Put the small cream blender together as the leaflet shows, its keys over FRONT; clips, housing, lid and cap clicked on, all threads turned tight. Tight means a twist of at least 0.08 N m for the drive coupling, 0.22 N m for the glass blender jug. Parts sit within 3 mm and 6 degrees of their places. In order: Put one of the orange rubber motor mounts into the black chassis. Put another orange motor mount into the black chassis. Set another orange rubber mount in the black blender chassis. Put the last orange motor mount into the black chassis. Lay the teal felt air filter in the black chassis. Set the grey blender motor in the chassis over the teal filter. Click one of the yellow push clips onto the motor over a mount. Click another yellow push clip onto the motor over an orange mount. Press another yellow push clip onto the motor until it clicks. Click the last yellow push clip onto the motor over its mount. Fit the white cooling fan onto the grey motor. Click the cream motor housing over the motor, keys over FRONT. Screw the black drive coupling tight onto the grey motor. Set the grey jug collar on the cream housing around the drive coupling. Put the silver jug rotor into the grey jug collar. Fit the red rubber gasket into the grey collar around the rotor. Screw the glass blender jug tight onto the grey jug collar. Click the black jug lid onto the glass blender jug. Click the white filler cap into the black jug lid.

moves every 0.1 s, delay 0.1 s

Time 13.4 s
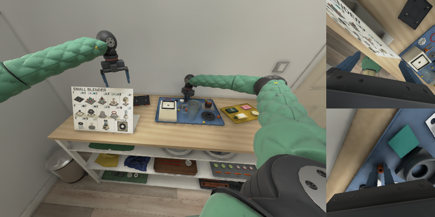C538 R555648465500600500570500429016e629560366 L433573398500600500590500543110e354544302

R490451500501497500500
R480443501500493500500
R463447503500487500500e471485519 Le506504506
R448461505500482500500
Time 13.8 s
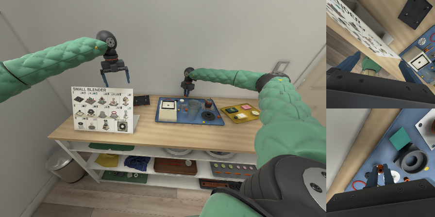C538 R550631466500600500574500432016e629556366 L433573398500600500590500543110e353544302

R436478507500478499500
R432490509500476499500
R433497508500476500500
R431497508500476500500e436504526
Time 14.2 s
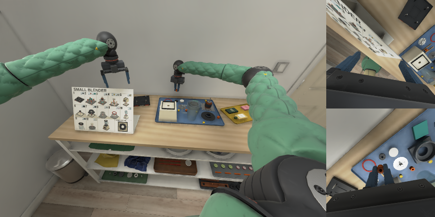C538 R527621469501600500590499457016e613553376 L433574398500600500590500543110e354545302

R433497507500476500500e434501523
R431496507501476500500
R431497507501476500500
R433499507500476500500
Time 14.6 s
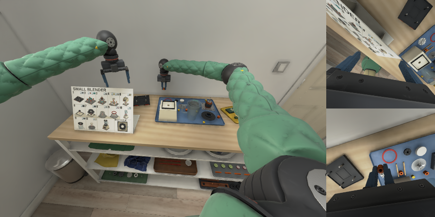C538 R497620473500600500600500492016e589551384 L434573398500600500590500543110e354544302

R432499508500476501500
R433501508501477501500
R443514506501480500500
R455528504501484500500
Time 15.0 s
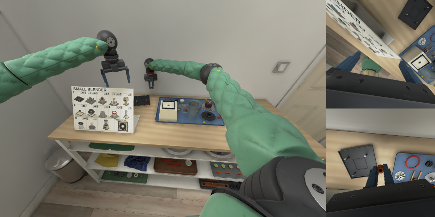C538 R469621477500600499596500527016e562553389 L434573398500600500590500543110e355544302

R476533502501491500500
R492530500501496500500
R501517499 L501498498
hold
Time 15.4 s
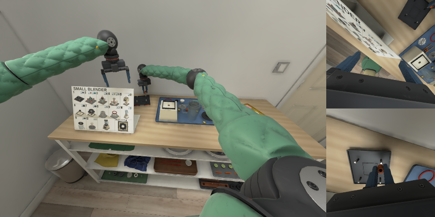C538 R457634478500600500591500542016e548560389 L434573398500600500590500543110e356544302

hold
R499498498
R499499498
R500503499
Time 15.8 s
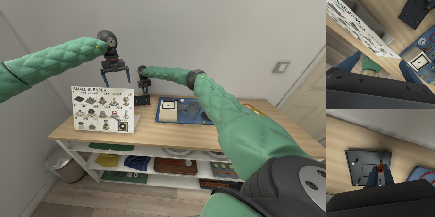C538 R456635478500600500591500542016e547561389 L434572398500600500590500543110e355544302

R502506500
R502508500
R501508499
R499511498
